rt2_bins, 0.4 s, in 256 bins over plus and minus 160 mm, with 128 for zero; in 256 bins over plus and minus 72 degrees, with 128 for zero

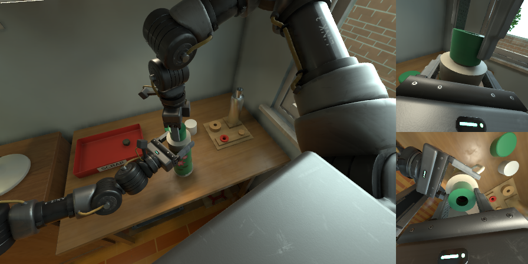R 445 -170 259, 0 0 -100, 83 -56 0, 54. L 449 -184 208, 26 -97 2, -97 -26 0, 83. Base. Camera 114 -41 659, 55 -35 -76, -54 -84 0

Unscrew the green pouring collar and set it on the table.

0 128 128 128 128 128 208 151 128 128 128 128 128 128 87 128 128 128
